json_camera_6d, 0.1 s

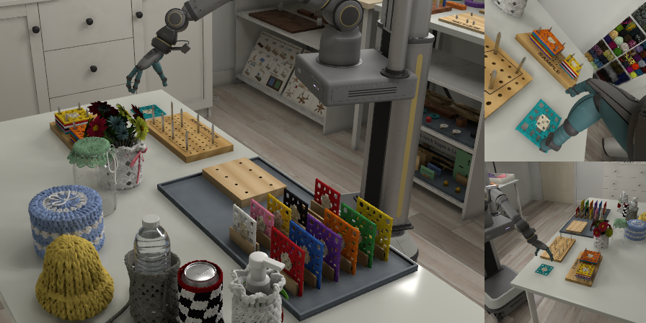R -282 -223 2069, -2 90 44, -86 21 -46, 81, tips 12 -15 101, 17 90 104, 3 93 103. Base. Camera 828, 1 -89 -45
{"arm": {"position": [-0.282, -0.223, 2.069], "rotation": [0.506, 0.390, -0.769, -0.862, 0.212, -0.460], "gripper": 0.081, "thumb": [0.012, -0.015, 0.101], "index": [0.017, 0.090, 0.104], "middle": [0.003, 0.093, 0.103]}, "base": [0.000, 0.000, 0.000]}

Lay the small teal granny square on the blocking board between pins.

{"arm": {"position": [-0.288, -0.196, 2.093], "rotation": [0.495, 0.394, -0.774, -0.869, 0.206, -0.450], "gripper": 0.081, "thumb": [0.012, -0.015, 0.101], "index": [0.018, 0.093, 0.102], "middle": [0.003, 0.094, 0.103]}, "base": [0.000, 0.000, 0.000]}
